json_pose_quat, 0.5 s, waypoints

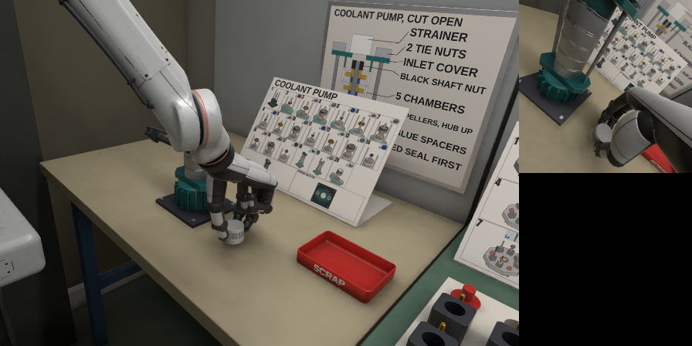R 499 -245 38, 1 0 -100, 99 12 0, 35, tips 21 36 177, 34 91 179, 8 93 178, -14 57 88, -30 56 79. Base. Camera 46 -711 457, 68 61 -41, 69 -72 7
{"arm": {"position": [0.499, -0.245, 0.038], "rotation": [0.003, 0.664, 0.747, 0.000], "gripper": 0.035, "thumb": [0.021, 0.036, 0.177], "index": [0.034, 0.091, 0.179], "middle": [0.008, 0.093, 0.178], "ring": [-0.014, 0.057, 0.088], "little": [-0.030, 0.056, 0.079]}, "base": [0.000, 0.000, 0.000]}

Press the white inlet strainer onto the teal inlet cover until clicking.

{"arm": {"position": [0.499, -0.245, 0.105], "gripper": 0.020, "thumb": [0.024, 0.068, 0.167], "index": [0.031, 0.072, 0.173], "middle": [0.008, 0.078, 0.172], "ring": [-0.015, 0.058, 0.082], "little": [-0.030, 0.058, 0.074]}}
